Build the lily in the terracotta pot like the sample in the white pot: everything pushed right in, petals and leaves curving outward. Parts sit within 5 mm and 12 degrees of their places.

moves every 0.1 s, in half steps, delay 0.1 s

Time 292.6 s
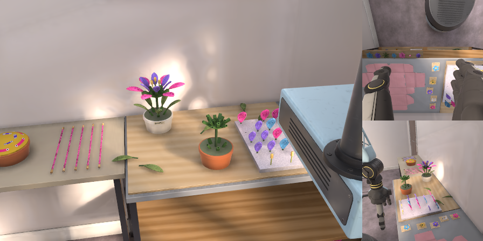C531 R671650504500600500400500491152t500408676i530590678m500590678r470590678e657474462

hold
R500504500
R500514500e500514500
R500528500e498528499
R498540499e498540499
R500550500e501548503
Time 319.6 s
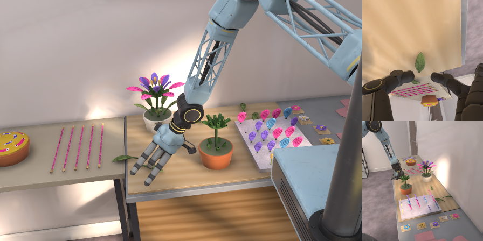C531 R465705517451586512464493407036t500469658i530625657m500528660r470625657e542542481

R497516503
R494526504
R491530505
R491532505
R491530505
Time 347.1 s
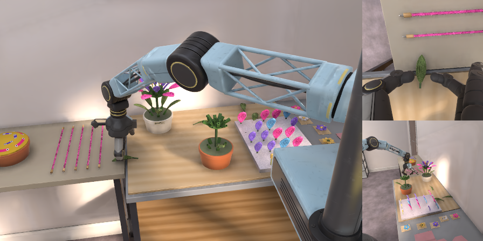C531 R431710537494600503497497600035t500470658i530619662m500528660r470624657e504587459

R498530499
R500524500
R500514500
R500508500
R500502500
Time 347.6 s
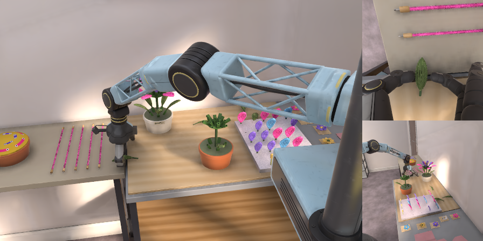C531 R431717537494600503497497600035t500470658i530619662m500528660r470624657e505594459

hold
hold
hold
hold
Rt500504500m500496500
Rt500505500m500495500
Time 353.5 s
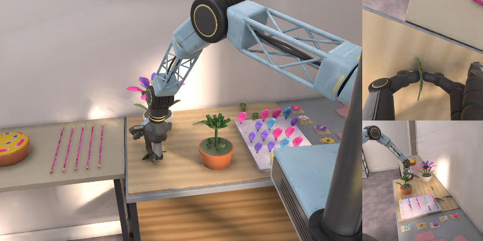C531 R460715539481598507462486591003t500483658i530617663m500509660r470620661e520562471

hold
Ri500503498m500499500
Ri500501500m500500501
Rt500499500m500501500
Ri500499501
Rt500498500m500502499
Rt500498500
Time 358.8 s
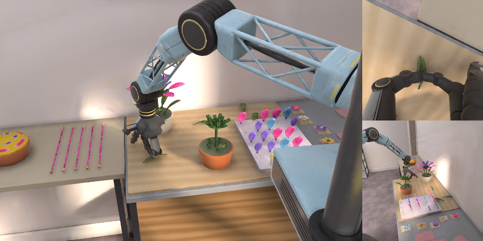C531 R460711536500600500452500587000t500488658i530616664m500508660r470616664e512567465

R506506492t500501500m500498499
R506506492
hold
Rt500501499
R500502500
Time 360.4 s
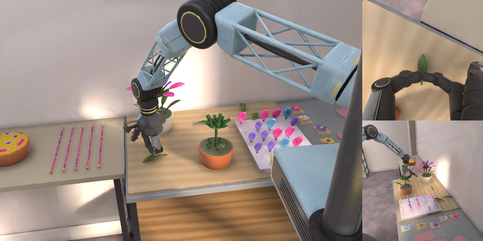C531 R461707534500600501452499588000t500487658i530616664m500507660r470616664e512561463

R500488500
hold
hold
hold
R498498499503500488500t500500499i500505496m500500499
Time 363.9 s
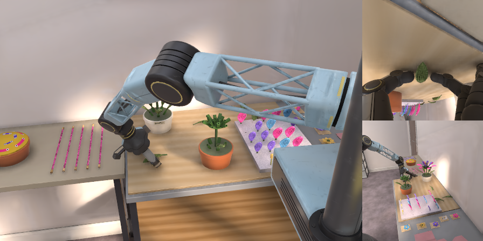C531 R461715535539587532447492585035t500469657i530625657m500528660r470625657e492587440

Rm500495500
Rt500504500m500495500
Rm500495500
Rt500499500m500499500
Ri500498502r500499501
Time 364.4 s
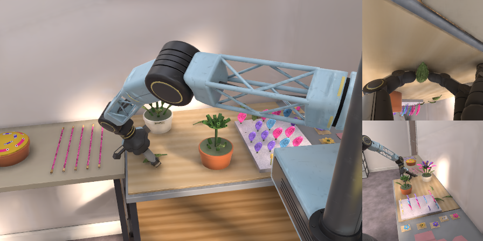C531 R461715535539587532447492585026t500473658i530625657m500522660r470625657e492587440

Ri500497503m500501499r500498502
hold
Rt500501501m500499500
Ri500499501m500498500r500499501
hold
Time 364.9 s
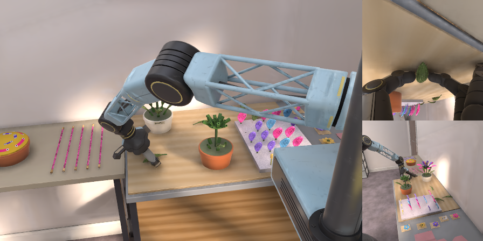C531 R461715535538587532447492585026t500472657i530623658m500522660r470623659e492587439

Ri500499501
R502500501
R502498501
R502490501
R502480501
R500466500
R500460500t500501500m500499500
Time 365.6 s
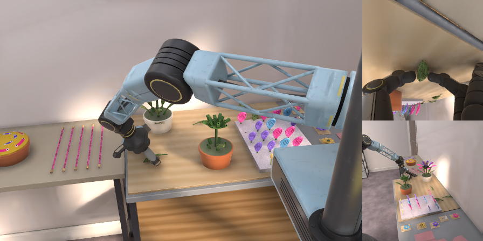C531 R461713535538587532447492585024t500473658i530623659m500521660r470623659e492585439

R500456500t500502500i500502498m500499500r500502498
R500458500t500505500m500496500
R500468500t500506500m500495500
R500478500
R500490500t500504500m500495500
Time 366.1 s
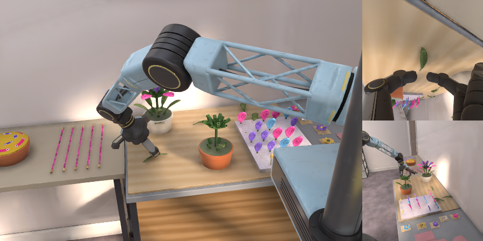C531 R461703535538587532447492585018t500477658i530622659m500518660r470622659e492576438

Rt500504500m500495500
Rt500504500m500495500
Rt500504499m500495500
Rt500505499m500495500
Rt500505499m500496500
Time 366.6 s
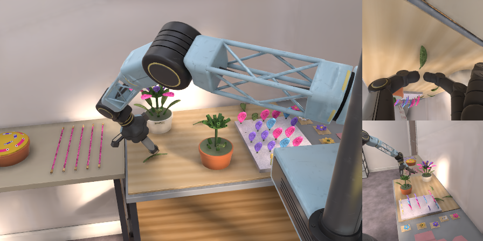C531 R461702535538587532447492585005t500482658i530622659m500511660r470622659e492576438

Rm500497500
Rt500504500
Rt500504500
Rt500505500
Rt500500499i500502498m500498499r500502498
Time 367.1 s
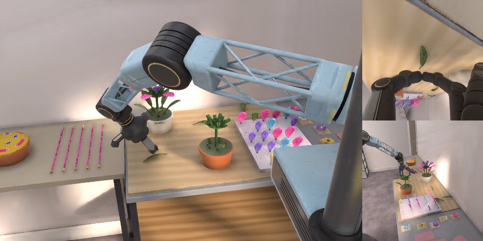C531 R461702535538587532447492585000t500487658i530622659m500508661r470622659e492576438

Rt500500499i500501499r500501499
hold
Ri500501499r500501499
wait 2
R502498501491500509500t500502499m500497498
R502496501483498519500i500501499r500501499
R505496502473492532500r500500499
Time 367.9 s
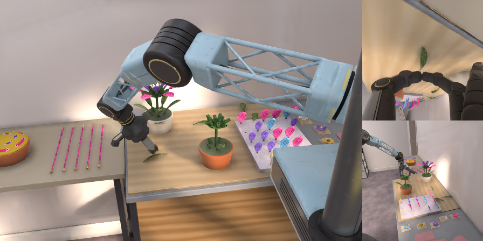C531 R461702535537588530447493585000t500487658i530620661m500507660r470620661e492574439

R505502498467488540500i500500499m500497499e569422585
R504502500469496541500i500501499r500501499
R502504501471510535500
R500504500477514527500
R502502501483512519500
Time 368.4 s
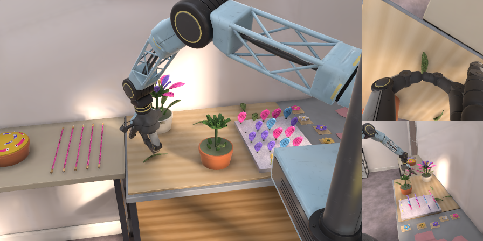C531 R461703535506600506448498585000t500487658i530616664m500507660r470616665e508560458

hold
hold
R500500500497502501500
R500500500
hold
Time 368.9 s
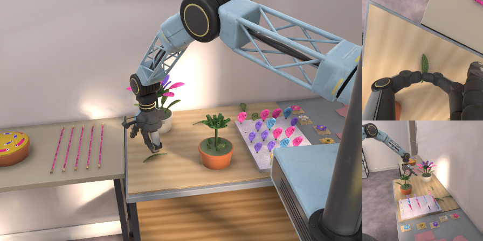C531 R461703535500600500452500588000t500487658i530616664m500507660r470616665e514559464

hold
Rt500501500m500498499
hold
Rt500501499
Rt500501499
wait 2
R499514506
R497528512
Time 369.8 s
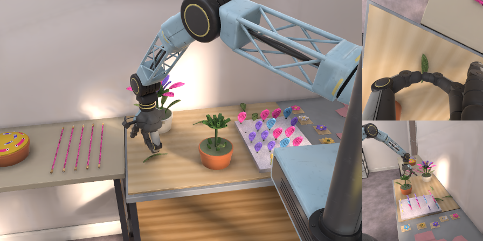C531 R461703535500600500452500588000t500487658i530616664m500507660r470616665e514559465

R497534512
R496526509
R498520504
R499516502
R503510499
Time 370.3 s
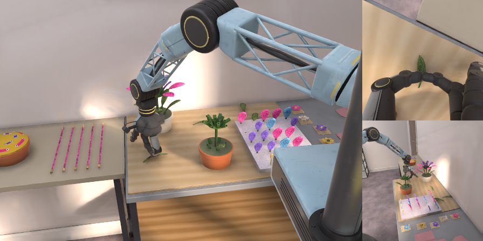C531 R460710537500600500452500588000t500487658i530616664m500507660r470616665e513567466

R504504495
R506504492
R506504492
R504504491
R503504493
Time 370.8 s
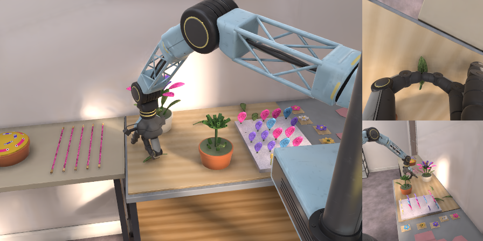C531 R461712536500600500452500588000t500487657i530616664m500507660r470616665e513566466

R502504496
hold
hold
hold
hold
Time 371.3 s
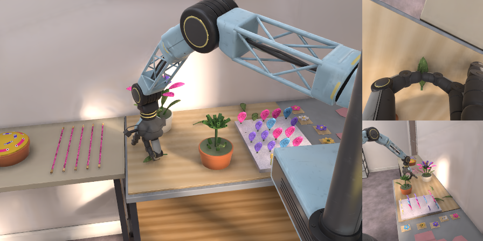C531 R461712535500600500452500588000t500487658i530616664m500507660r470616665e513566466

hold
R502496501
R500492500
R500486500
R501482498
R500472500
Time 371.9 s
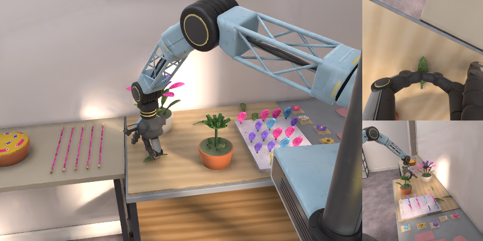C531 R461711535500600500452500588000t500487658i530616664m500507660r470616665e513565466

R500466500
R500470500e500478491
R503480499e497486492
R500488500
hold
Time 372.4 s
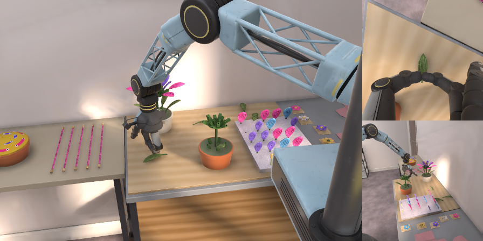C531 R461704535500600500452500588000t500487658i530616664m500507660r470616665e513560464

hold
hold
R498500499503498488500t500500499i500505496m500500499r500505496
R495498498508496477500t500493501m500508500
R487500494519496462500t500486502i500505496m500518500r500505496e440548443
R487504494527496453500t500484500i500505495m500520500r500505496
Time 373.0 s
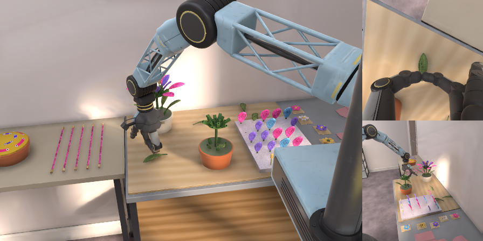C531 R461704535507600502451502587000t500486658i530619662m500508660r470618663e509562461

R490506493533496455500i500504496r500505496
R490506493531498464500i500504496
R495504496527498475500i500503497
R500504500518500484500
R500502500
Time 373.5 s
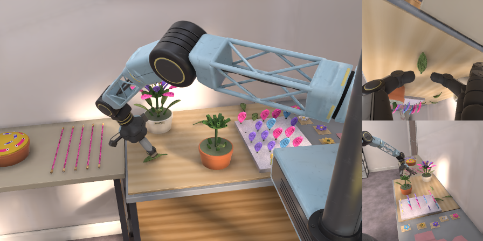C531 R459705534538589525449497586034t500471657i530620661m500528660r470624658e494578443

Ri500503497
Ri500503497
Ri500503497
Ri500503497
Ri500503497
hold
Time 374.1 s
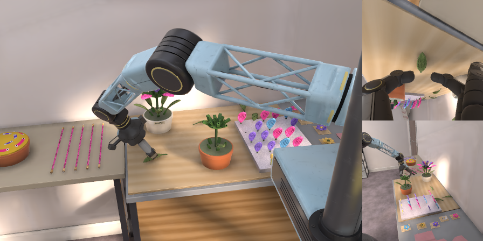C531 R459705534541587529449495586035t500470657i530616664m500528660r470625657e493580441

Ri500505496
Ri500506495
hold
Ri500505496
R500502500i500505496
R502508501
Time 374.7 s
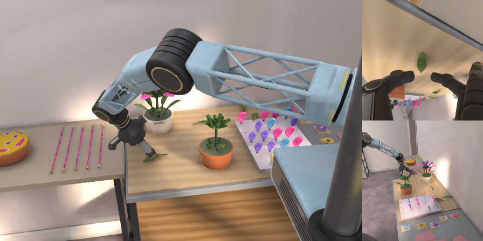C531 R459705534541587529449495586035t500470657i530619662m500528660r470625657e493580441

R504516500i500503497
R507524503
R509530504i500503497
R511532505i500504496
R509530504
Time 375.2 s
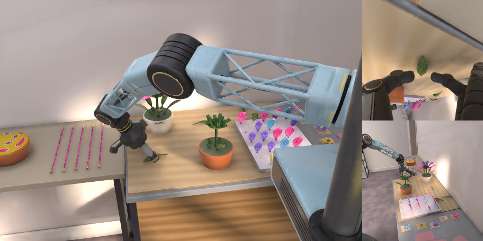C531 R460710534541587528449496586035t500470657i530621660m500528660r470625657e493584442

R507524503
R505516502i500503497
hold
Ri500502497
R502504501
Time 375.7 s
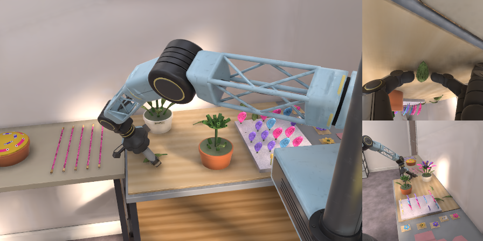C531 R461715535540587529449494586035t500470657i530623659m500528660r470625657e493587443

Ri500503497
Rt500502500m500498500
R502502501497500497500t500505500i500502498m500495500
hold
Rm500495500
Rt500503500m500495500
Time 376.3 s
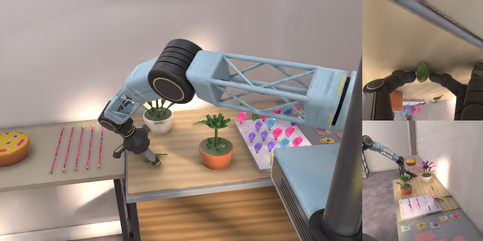C531 R462715535540587530449494586027t500474657i530623658m500524660r470625657e493587442

Rt500498500m500499500
Ri500501499r500498501
Ri500500499r500497502
Rt500501500i500499500m500498499r500497502
Rt500501500r500498502
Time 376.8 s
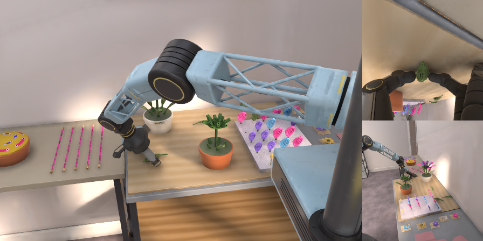C531 R461715535540587530449494586027t500472658i530623659m500523660r470622659e493587442

hold
hold
R503500499m500499500
R503498499
R503490499
R503482499t500501500i500501499
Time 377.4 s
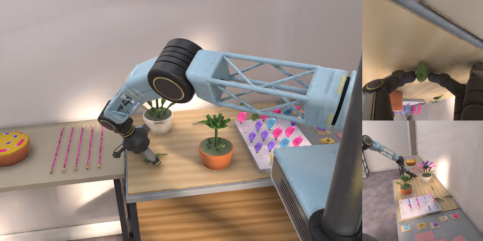C531 R461714535540587530449494586025t500473658i530621660m500522660r470621660e493587442

R502468501
R500460500
R500454500
R500456500
R500468500
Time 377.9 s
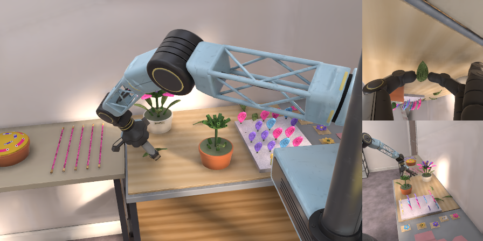C531 R462707535541587529449495586025t500473658i530618663m500522660r470621660e493580442

R500480500
R502490501
R502496501m500499500
hold
hold
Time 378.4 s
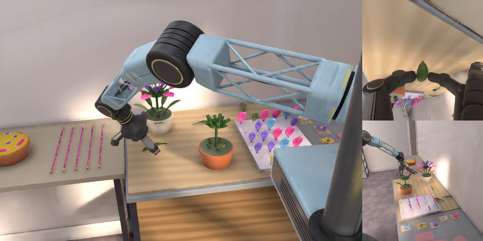C531 R462701535541587529449495586025t500473658i530618663m500522660r470621660e494576441

R503480499497502507500t500501500
R508458497493502516500
R520438494492498523500e517392490
R535434485493492525500e517378472
R543434477496488529500e522370466
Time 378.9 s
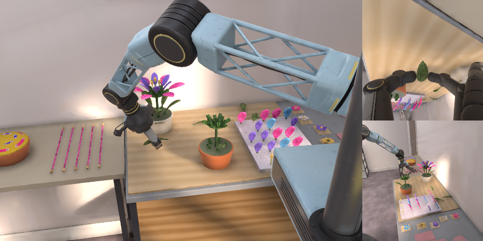C531 R464693534530592525449493586024t500474658i530618663m500522660r470621660e496564441

R555438474496486529500e536370474
R566442470496484529500e551374488
R574450467494486528500e571378507
R582456462491488529500e595382533
R592466464485498528500e609398555
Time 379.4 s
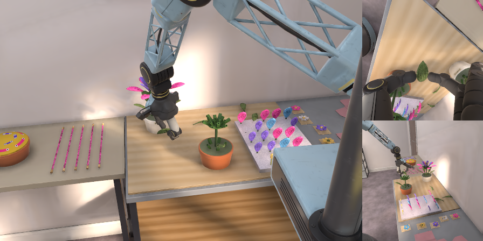C531 R479679526502597524441481579024t500474658i530618663m500522660r470621660e507530436

R602478467474514528500e611426567
R594500476469522526500e598460576
R574524491469524521500e585492586
R551534503476520515500e568514583
R532534507483514510500e551520567
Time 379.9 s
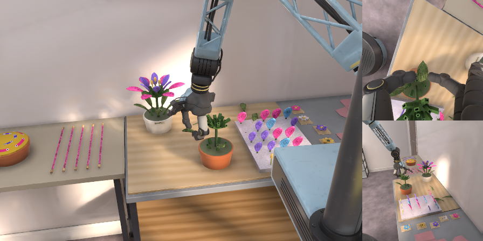C531 R501678520482598506456486589024t500474658i530618663m500522660r470621660e532513453

R515522505490508507500
hold
hold
hold
hold
hold
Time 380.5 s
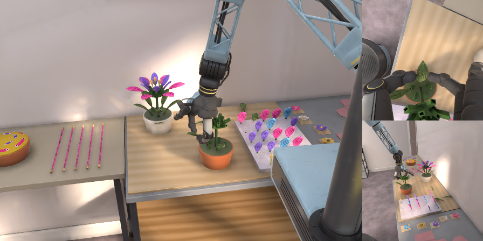C531 R504681521479598502461490591024t500474658i530618663m500522660r470621660e540516462

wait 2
R501504503
R501508503
R503510503
R504508502
R504506502
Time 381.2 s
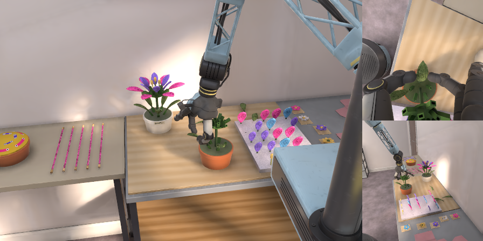C531 R504683522479598502461490591024t500474658i530618663m500522660r470621660e540517463

R504508502m500498499
R505508502
R507508503
R505506502
hold
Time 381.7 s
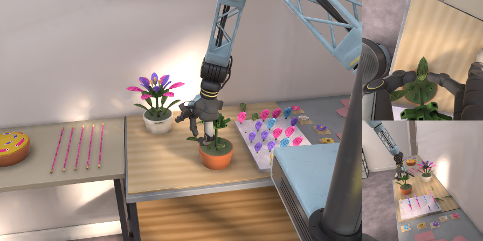C531 R506685522479598502461490591023t500474658i530618663m500520659r470621660e540519465

Rt500502500i500507494m500500501r500504496
Rt500505500m500496501
Rt500505500r500504497
Rt500505500m500495500
Rt500500499i500500499m500499499r500500501
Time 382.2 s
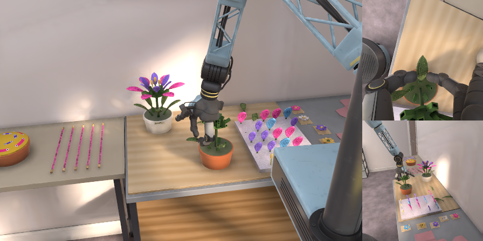C531 R506685522479598502461490591018t500477658i530624658m500518661r470624657e540519465

Ri500499501r500498502
Rt500501499i500499501m500499499r500498502
Ri500497502
Rt500502500i500500499m500498500r500501499
Rt500505500m500496500
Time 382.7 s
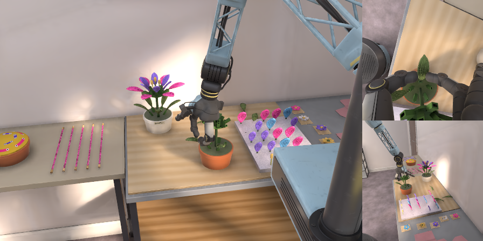C531 R506685522479598502461490591015t500478658i530623658m500516660r470624658e540519465

Rt500505500m500496500
R501498498t500505500i500502499m500496500r500501499
Rt500504500m500496500
R498498499t500504500m500496500
Rt500504500m500496500
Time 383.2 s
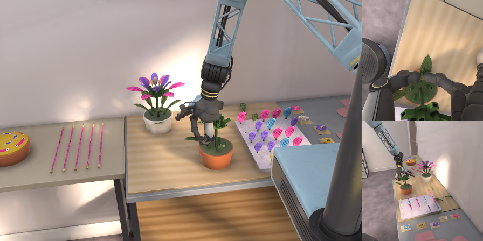C531 R506685522479598502461490591006t500483658i530625656m500512660r470623658e540519465

R500500500t500504500m500496500
Rt500500499i500499501m500499500r500501499
Rt500500499i500498502m500499500r500500499
hold
R502498501m500501500r500502498
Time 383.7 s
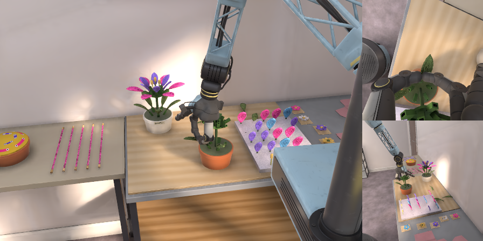C531 R506685522479598502461490591000t500486658i530624657m500508660r470622660e540519465

R503494499t500494501i500500499m500507500r500505496
R503492499t500486502i500501499m500517501r500505496
R503490499t500483501i500502498m500520500r500505496
R500492500499500497500t500486500i500505496
R497494503499502493500
